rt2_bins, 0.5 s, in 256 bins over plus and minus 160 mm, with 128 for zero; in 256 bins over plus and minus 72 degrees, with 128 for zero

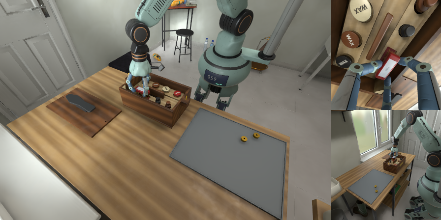R 473 -239 119, 7 0 -100, 100 1 7, 46, tips 0 -17 146, 30 22 147, -30 22 147. Base. Camera 888 145 561, -59 -36 -72, -53 85 1

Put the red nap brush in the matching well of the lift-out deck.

0 128 128 120 128 128 128 200 128 128 128 128 128 128 128 128 128 128 128 128
